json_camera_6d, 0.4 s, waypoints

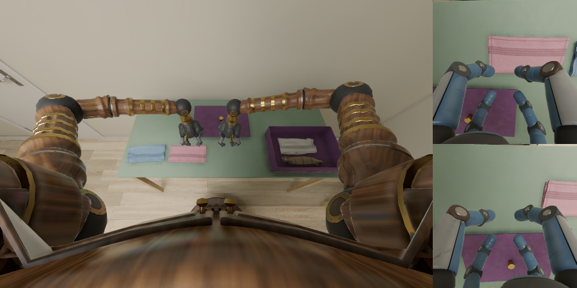R 74 -23 925, -4 53 85, -71 -62 35, 59, tips 0 -39 179, 39 0 178, 0 40 179, -39 0 179. L -145 -26 926, 5 53 85, -71 62 -34, 59, tips 0 39 179, 40 0 179, 0 -40 179, -39 0 179. Base. Head 0 62. Camera 1785, 0 -46 -89
{"right": {"position": [0.074, -0.023, 0.925], "rotation": [-0.706, 0.583, -0.401, -0.707, -0.616, 0.348], "gripper": 0.059, "thumb": [0.000, -0.039, 0.179], "index": [0.039, 0.000, 0.178], "middle": [0.000, 0.040, 0.179], "ring": [-0.039, 0.000, 0.179]}, "left": {"position": [-0.145, -0.026, 0.926], "rotation": [0.701, 0.586, -0.407, -0.711, 0.615, -0.339], "gripper": 0.059, "thumb": [0.000, 0.039, 0.179], "index": [0.040, 0.000, 0.179], "middle": [0.000, -0.040, 0.179], "ring": [-0.039, 0.000, 0.179]}, "base": [0.000, 0.000, 0.000], "head": [0.000, 1.083]}

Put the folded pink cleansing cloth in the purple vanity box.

{"right": {"position": [-0.035, -0.024, 0.971], "rotation": [-0.706, 0.587, -0.397, -0.707, -0.618, 0.344], "gripper": 0.058, "thumb": [0.000, -0.039, 0.179], "index": [0.039, 0.000, 0.178], "middle": [0.000, 0.039, 0.179], "ring": [-0.039, 0.000, 0.179]}, "left": {"position": [-0.245, -0.025, 0.972], "rotation": [0.704, 0.586, -0.402, -0.709, 0.620, -0.336], "gripper": 0.058, "thumb": [0.000, 0.039, 0.179], "index": [0.039, 0.000, 0.179], "middle": [0.000, -0.039, 0.179], "ring": [-0.039, 0.000, 0.179]}, "base": [0.000, 0.000, 0.001], "head": [0.002, 1.083]}
